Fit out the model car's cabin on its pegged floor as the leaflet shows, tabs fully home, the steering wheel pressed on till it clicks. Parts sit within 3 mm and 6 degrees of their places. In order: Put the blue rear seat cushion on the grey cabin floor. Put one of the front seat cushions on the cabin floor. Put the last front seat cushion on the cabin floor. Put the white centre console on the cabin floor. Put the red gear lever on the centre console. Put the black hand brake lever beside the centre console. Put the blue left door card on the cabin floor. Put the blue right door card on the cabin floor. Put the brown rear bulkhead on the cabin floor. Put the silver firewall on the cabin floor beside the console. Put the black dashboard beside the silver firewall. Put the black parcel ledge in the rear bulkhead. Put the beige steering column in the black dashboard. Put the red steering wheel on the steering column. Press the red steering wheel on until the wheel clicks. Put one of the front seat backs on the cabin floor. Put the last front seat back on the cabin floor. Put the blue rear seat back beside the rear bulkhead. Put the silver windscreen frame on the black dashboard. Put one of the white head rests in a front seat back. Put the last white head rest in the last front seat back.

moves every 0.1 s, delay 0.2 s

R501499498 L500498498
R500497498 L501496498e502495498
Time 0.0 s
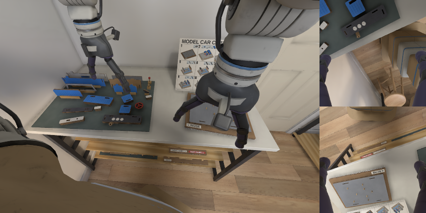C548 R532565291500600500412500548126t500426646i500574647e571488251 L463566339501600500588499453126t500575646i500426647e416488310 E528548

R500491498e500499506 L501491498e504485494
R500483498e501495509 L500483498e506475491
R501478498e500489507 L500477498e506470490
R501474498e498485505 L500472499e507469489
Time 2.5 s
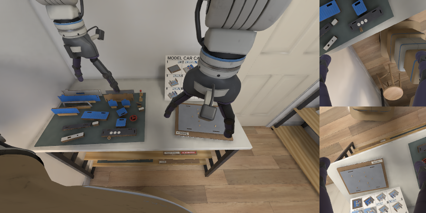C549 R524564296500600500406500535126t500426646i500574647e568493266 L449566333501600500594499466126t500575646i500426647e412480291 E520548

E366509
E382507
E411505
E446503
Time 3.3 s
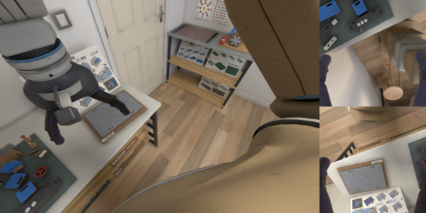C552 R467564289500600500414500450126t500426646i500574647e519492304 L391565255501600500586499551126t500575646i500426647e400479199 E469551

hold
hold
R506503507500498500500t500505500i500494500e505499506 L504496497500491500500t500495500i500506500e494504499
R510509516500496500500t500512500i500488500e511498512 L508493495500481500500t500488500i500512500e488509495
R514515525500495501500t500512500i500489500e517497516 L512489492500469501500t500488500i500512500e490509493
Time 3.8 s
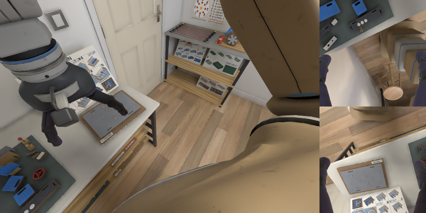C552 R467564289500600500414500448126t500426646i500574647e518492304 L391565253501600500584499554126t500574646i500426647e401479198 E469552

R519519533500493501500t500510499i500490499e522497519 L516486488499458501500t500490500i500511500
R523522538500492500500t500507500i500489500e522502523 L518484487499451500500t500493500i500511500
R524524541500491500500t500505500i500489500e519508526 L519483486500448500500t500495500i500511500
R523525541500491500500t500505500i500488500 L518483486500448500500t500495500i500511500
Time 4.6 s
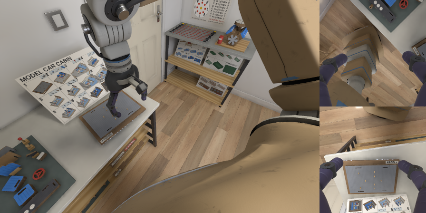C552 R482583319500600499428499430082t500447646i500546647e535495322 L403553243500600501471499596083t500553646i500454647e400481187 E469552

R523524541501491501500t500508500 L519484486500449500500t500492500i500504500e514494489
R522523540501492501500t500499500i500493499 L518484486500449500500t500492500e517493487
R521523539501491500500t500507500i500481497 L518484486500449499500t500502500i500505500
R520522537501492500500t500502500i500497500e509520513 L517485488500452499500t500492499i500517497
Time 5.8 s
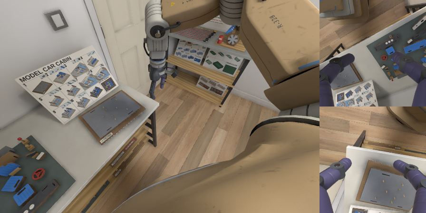C552 R503608360500600500453500412065t500459646i500540647e549515338 L419538230500600500412501453058t500538646i500463646e412477173 E469552

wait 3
R501498498 L502498499
hold
R501498498 L502498498
hold
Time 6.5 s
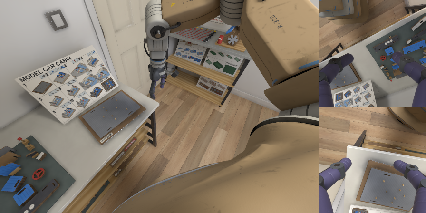C552 R504608360500600500453500412065t500459646i500540647e549515338 L419538230500600500412500452060t500539646i500462646e413477173 E469552

hold
hold
B501501504
B503504512
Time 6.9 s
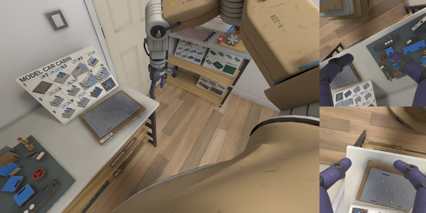C552 R503608359500600500453500412065t500459646i500540647e549515338 L419538230500600500412500452060t500539646i500462646e413477173 E469552

B505507520
L499500499 B507509528
B508511536
B510514545
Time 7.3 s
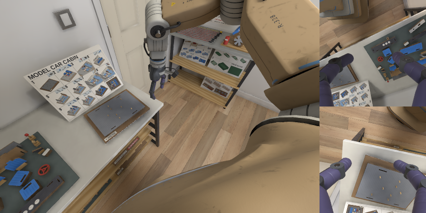C552 R503608359500600500453500412065t500459646i500540647e550515338 L419537230500600500412500452060t500539646i500462646e412477174 E469552

B512516551
B514519559
B514521563
B515523568
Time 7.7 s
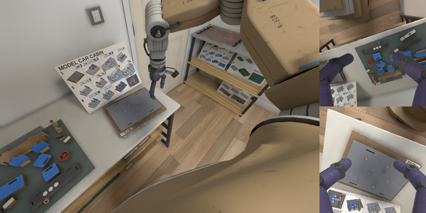C552 R503608359500600500453500412065t500459646i500540647e552515337 L419538230500600500412500452060t500539646i500462646e412477175 E469552

B516524572
B517524576
B518525578
B518527581
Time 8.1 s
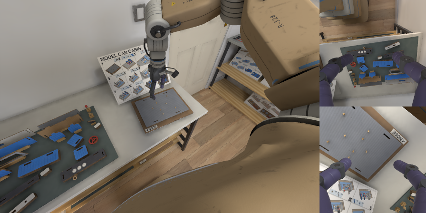C552 R504608359500600500453500412065t500459646i500540647e554515336 L420538230500600500412500452060t500539646i500462646e413477175 E469552

B518527581
B519527582
B518527582
B517526579
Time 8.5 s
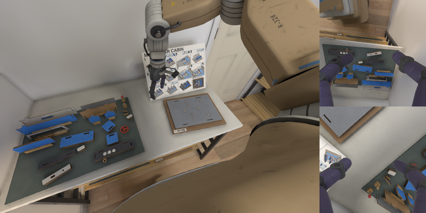C552 R504608359500600500453500412065t500459646i500540647e554515336 L420538230500600500412500452060t500539646i500462646e413477175 E469552

B517525576
B517524574
B516523569
B514521565
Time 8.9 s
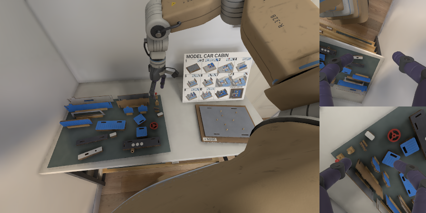C552 R504608359500600500453500412065t500459646i500540647e554515337 L420538230500600500412500452060t500539646i500462646e413477175 E469552

B513519558
B512517552
B510514545
B509512538
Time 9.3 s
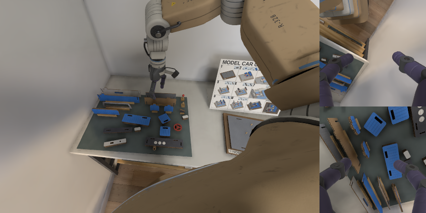C552 R504608359500600500453500412065t500459646i500540647e553515337 L420538230500600500412500452060t500539646i500462646e413477174 E469552

B507510530
B505507521
B503504512
hold
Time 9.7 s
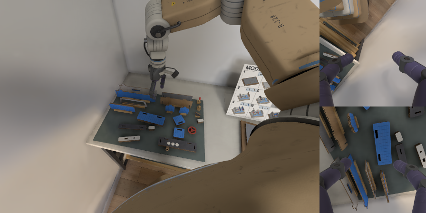C552 R504608359500600500453500412065t500459646i500540647e551515338 L420538230500600500412500452060t500539646i500462646e413477173 E469552

hold
hold
hold
hold
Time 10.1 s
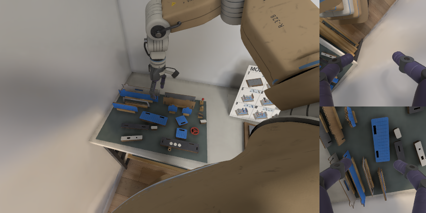C552 R504608359500600500453500412065t500459646i500540647e549515338 L420538230500600500412500452060t500539646i500462646e413477173 E469552

hold
hold
R500501499
R497510498500499500500
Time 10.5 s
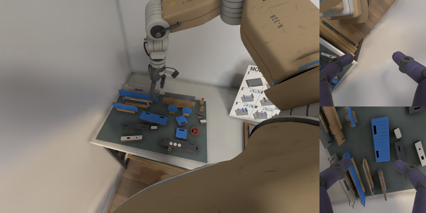C552 R504608359500600500453500412065t500459646i500540647e549515338 L420538230500600500412500452060t500539646i500462646e413477173 E469552

R493522497500497500500e490521504
R487538495500495500500
R483552494500493500500
R481556494501493501500
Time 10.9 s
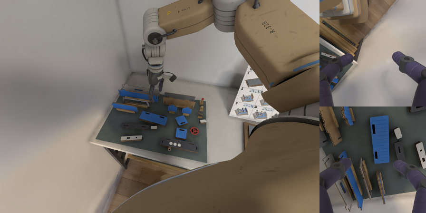C552 R501615359500600499456500410065t500459646i500540647e547519339 L420538230500600500412500452060t500539646i500462646e413477173 E469552

R481555493501493501500
R486547494501494501500e479540492
R491537496501496501500e485535492
R496528498e489527493
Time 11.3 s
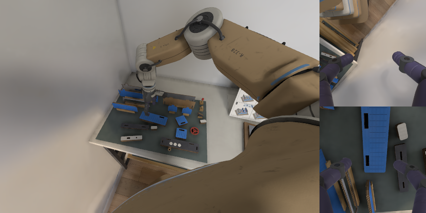C552 R493639356501600499465499406065t500459646i500540647e535537338 L420538230500600500412500452060t500539646i500462646e413477173 E469552

R499518499e495519495
R501508499e499511498
hold
hold
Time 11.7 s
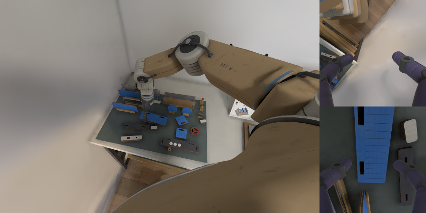C552 R491650356500600499468499405065t500459646i500540647e531548335 L420538230500600500412500452060t500539646i500462646e413477173 E469552

hold
R501507500
R501514500501499500500
R501514499
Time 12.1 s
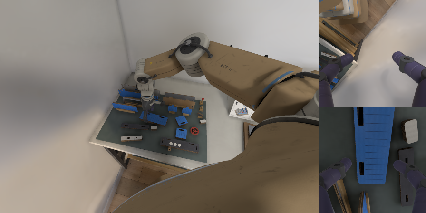C552 R491651356500600500468500405065t500459646i500540647e531549335 L420538230500600500412500452060t500539646i500462646e413477173 E469552

R501511499
hold
R501501499
hold
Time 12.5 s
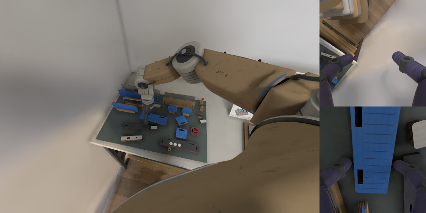C552 R491657356500600500468500405065t500459646i500540647e529554333 L420538230500600500412500452060t500539646i500462646e413477173 E469552

hold
Rt500505500i500495500
hold
Rt500505500i500495500
Rt500505500i500495500
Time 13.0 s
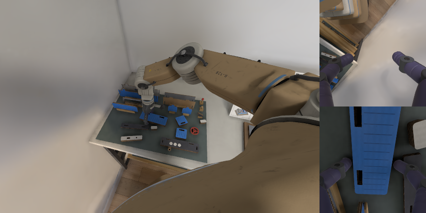C552 R491658356500600500468500405064t500460646i500540647e529554333 L420538230500600500412500452060t500539646i500462646e413477173 E469552

Rt500505500i500495500
Rt500501500i500499500
Rt500503499i500495499
Rt500507498i500489498
R501496500
R501487500t500507499i500489498
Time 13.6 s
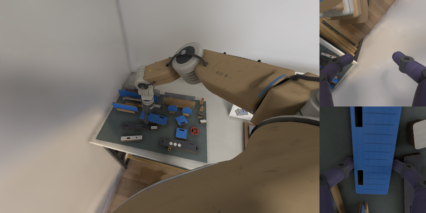C552 R491658356500600500468501405053t500465646i500535647e529554333 L420538230500600500412500452060t500539646i500462646e413477173 E469552

R502475499i500489498
R502460499
R502451499t500507499
R501453499
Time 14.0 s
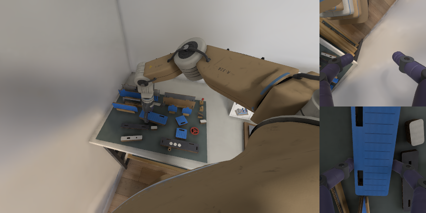C552 R491652356500600501468501405051t500466646i500534647e531550335 L420538230500600500412500452060t500539646i500462646e413477173 E469552

R501459499
R501472499
R502482499
R501490499
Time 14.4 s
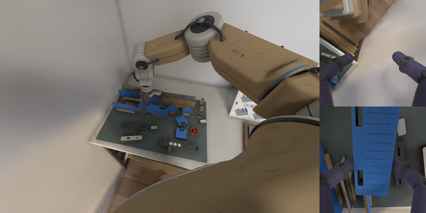C552 R491633356500600501469501405051t500466646i500534647e536537338 L420538230500600500412500452060t500539646i500462646e413477173 E469552

hold
hold
hold
B499498497
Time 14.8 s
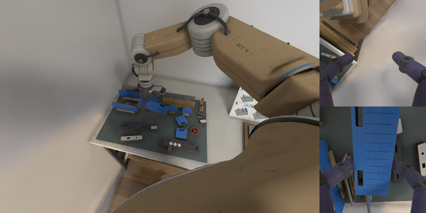C552 R491629356500600501468501405051t500466646i500534647e536535338 L420538230500600500412500452060t500539646i500462646e413477173 E469552

B495493489
B490485478
B484477466
B479470455
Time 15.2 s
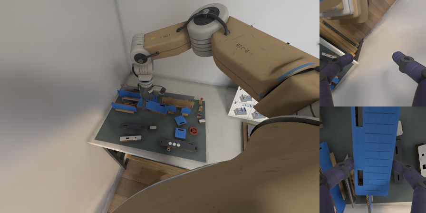C552 R491629356500600501468501405051t500466646i500534647e538535338 L420538230500600500412500452060t500539646i500462646e414477173 E469552

B475465446
B470460439
B468457434
B467455430
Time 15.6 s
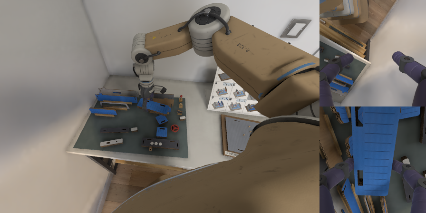C552 R492629356500600500468500405051t500466646i500534647e538534338 L420538230500600500412500452060t500539646i500462646e414477172 E469552

B465453427
B466455431
B467456433
B470459438
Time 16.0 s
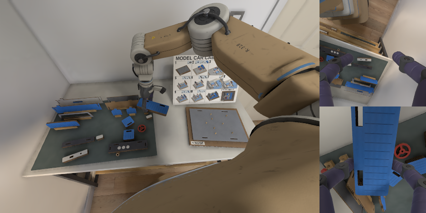C552 R491629355500600500468500405051t500466646i500534647e536534338 L420538230500600500412500452060t500539646i500462646e413477172 E469552

B475465447
B479470455
B484477465
B489485477
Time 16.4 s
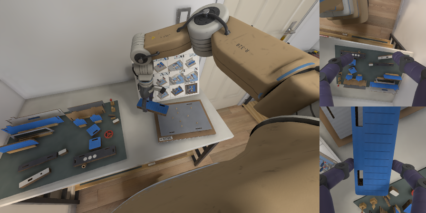C552 R490629356500600500468500405051t500466646i500534647e535535338 L419537230500600500412500452060t500539646i500462646e412477172 E469552

B495493490
hold
hold
hold
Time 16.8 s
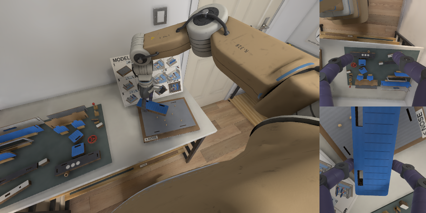C552 R490629356500600500469500405051t500466646i500534647e535535338 L419538230500600500412500452060t500539646i500462646e411477173 E469552

hold
R503498499
hold
hold
